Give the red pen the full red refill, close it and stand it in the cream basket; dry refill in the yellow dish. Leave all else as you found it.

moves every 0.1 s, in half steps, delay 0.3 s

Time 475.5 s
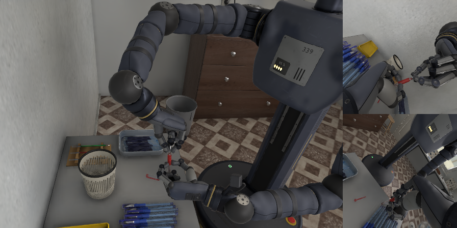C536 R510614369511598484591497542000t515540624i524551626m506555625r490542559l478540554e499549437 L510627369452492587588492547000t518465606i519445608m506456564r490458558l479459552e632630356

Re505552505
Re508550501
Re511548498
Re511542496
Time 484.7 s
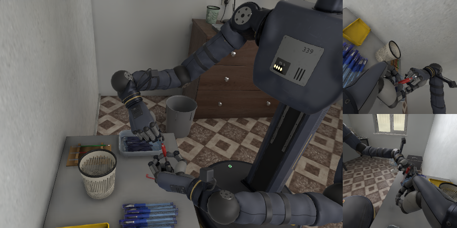C536 R505629396560580497513487402000t516541621i517551622m506544572r490540563l479539557e521614477 L507623374482497598593468516000t518465606i519445608m506456564r490458558l479459552e619620338

R484468487496496477500t500498501m500500501r500500501e473474479 L499494516496508499500
R484468487496496479500e470468486 L499494516498508500500
R484468487493496480500e472470487 L497494516498508502500
R488470488493496480500e476474485 L497494516498508502500
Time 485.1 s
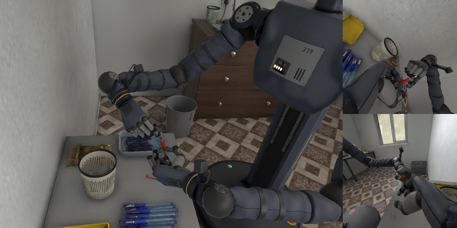C536 R502622394574567497514480403005t515532624i516561625m506544574r490540566l478539559e518611470 L507622378488500599594467512000t518465606i519445608m506456564r490458558l479459552e616619338

R488470488495498483500e480476486 L497496514498506500500
R488470488495498485500e485480481 L498496512498506500500
R490472488495498485500e485480481 L500494512498506500500
R490476486497498485500e485480483 L498494512498506500500
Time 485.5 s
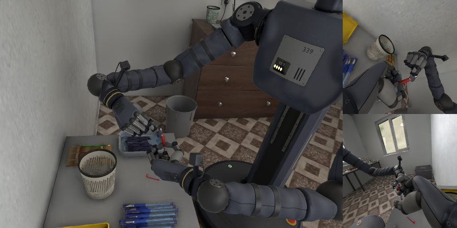C536 R499615391584555497514473405006t515531624i516562626m506544574r490540566l478539559e511604467 L507621381494502600594468506000t518465606i519445608m506456564r490458558l479459552e613618338

R490476488496498487500 L498496512498506500500
R493482493498498489500 L498498510498504500500
R497488495497500493500 L499498506498502500500
R498494498498500498500
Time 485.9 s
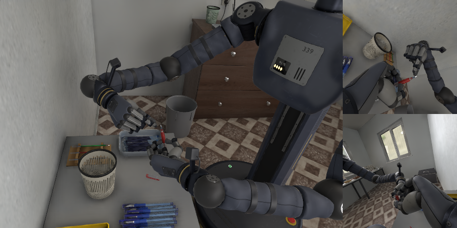C536 R496608389589545497512469406006t515531624i516562626m506544574r490540566l478539559e508599463 L506620384498503600595468503000t518465606i519445608m506456564r490458558l479459552e611617338

hold
hold
R509506498500500498500
R519512497
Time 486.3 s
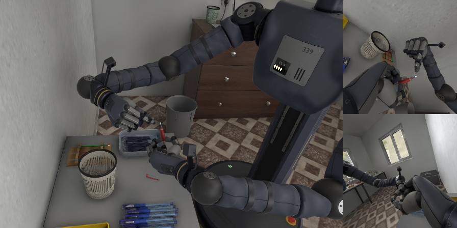C536 R495605387592540497511466407006t515531624i516562626m506544574r490540566l478539559e507598460 L506620386500505600595467501000t518465606i519445608m506456564r490458558l479459552e609616338

R525514499
R525512499
R521510498498502498500
R514508499
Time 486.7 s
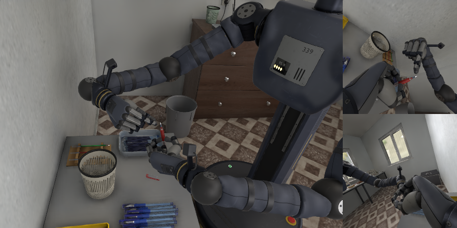C536 R497606387592539497511466406006t515531624i516562626m506544574r490540566l478539559e508600461 L506620386500505600595467501000t518465606i519445608m506456564r490458558l479459552e609616338

R508502501500500500500
hold
hold
hold
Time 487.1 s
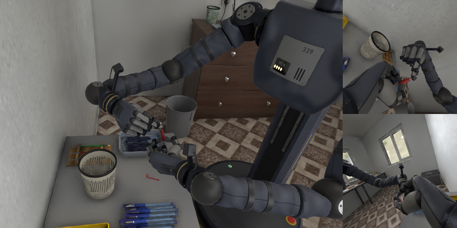C536 R502609387592538496510466407006t515531624i516562626m506544574r490540566l478539559e511603463 L506620386500505600595467501000t518465606i519445608m506456564r490458558l479459552e609616338

Rt500505500i500496500
hold
Rt500505500i500495500
Rt500505500i501495500
Rt500504500i501495500
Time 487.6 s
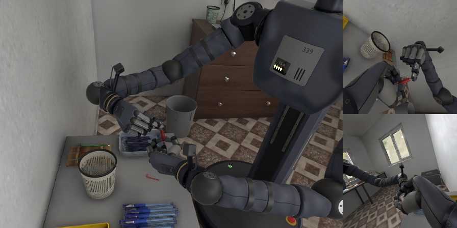C536 R502609387592538496510466407003t515534624i516560626m506544574r490540566l478539559e511603464 L506620385500505600595467501000t518465606i519445608m506456564r490458558l479459552e609616338

Rt500504500i501494500
Rt500501499i500497499
Rt501505498i501494498m500500499r500500499l501500499
Rt501506498m500500497r500500497l501500497
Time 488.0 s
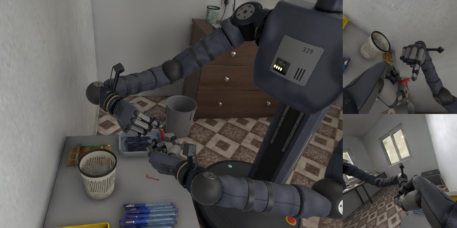C536 R502608387592538496510466407000t515538625i516555626m506544574r490540566l478539559e511603464 L506620385500505600595467501000t518465606i519445608m506456564r490458558l479459552e609616338

Rt501507498i501494498
Rm500500497r500500497
R500498500m500500497r500500497l500500498
R498494502m500500497l500501498
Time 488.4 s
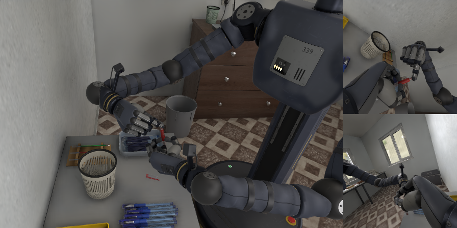C536 R502608387592538496510466407000t515539624i517554626m506544572r490540564l479539558e511603464 L506620385500505600595467501000t518465606i519445608m506456564r490458558l479459552e609616338

R495484505
R494472509m500500497r500501498l500501498
R491460515e484480519
R486448518e479472523
R484440521e477468524
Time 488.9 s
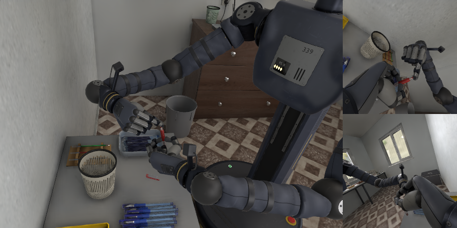C536 R502607387592538496510466407000t515539624i516554626m506544568r490540561l479540555e510603464 L506620385500505600595467501000t518465606i519445608m506456564r490458558l479459552e609616338

R484436521e472462527
R484434521e470454529
R482436521e475456526
R484440519e478458520
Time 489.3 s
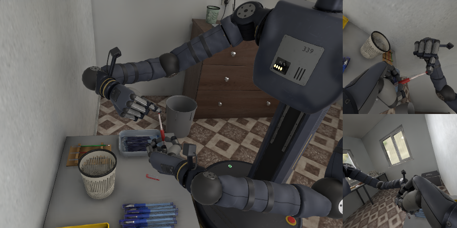C536 R499596391592538496510466407000t515539624i516554626m506544566r490541559l478540553e506597469 L506620386500505600595467501000t518465606i519445608m506456564r490458558l479459552e609616338

R485448515500500500500e483464515
R485468495500500508500
R482496466500502520500
R479518439500504531500 L502500500
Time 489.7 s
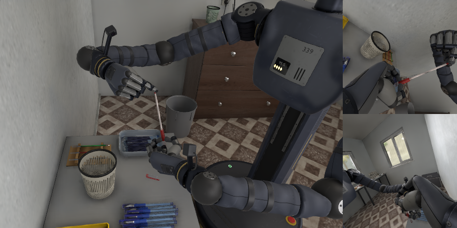C536 R495582395592539496510466407000t515539624i516554626m506544566r490541559l478540553e501588474 L506620386500505600595467501000t518465606i519445608m506456564r490458558l479459552e609616338

R477534425501506537500 L506502499500498502500
R477544416502506543500 L511504496498494502500
R478552410501506547500 L516504493496490501500
R477558408501508551500 L520506492496486501500
